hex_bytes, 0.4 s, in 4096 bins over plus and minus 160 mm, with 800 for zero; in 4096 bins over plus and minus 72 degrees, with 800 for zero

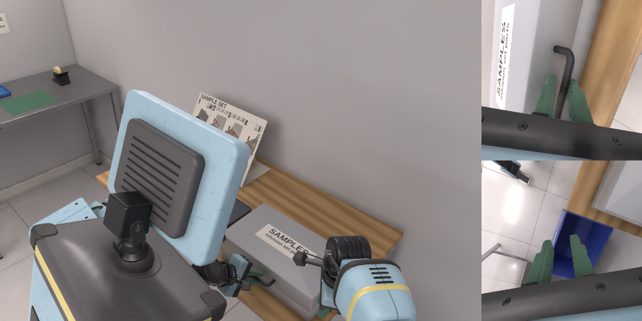R 193 788 561, -11 99 12, 19 -9 98, 24. L 52 948 776, 68 60 42, -43 79 -44, 17. Base. Camera 1022, 0 56 83, 100 0 0

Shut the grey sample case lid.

800800800800800800C7B7FA7CC5E77EE8017FCBA9800800800
